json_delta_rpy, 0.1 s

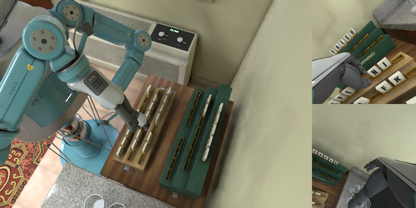R 466 38 636, 0 0 -100, 100 0 0, 96, tips 15 -12 123, 21 106 124, 4 106 125. L 401 169 142, 12 4 -99, -94 -32 -12, 9, tips 15 -30 124, 15 -64 126, 6 -44 74. Base. Camera 699 -92 1148, -28 35 -89, 80 60 -2

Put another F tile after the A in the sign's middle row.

{"left": {"position": {"x": -3.6, "y": -4.2, "z": -15.8}}}
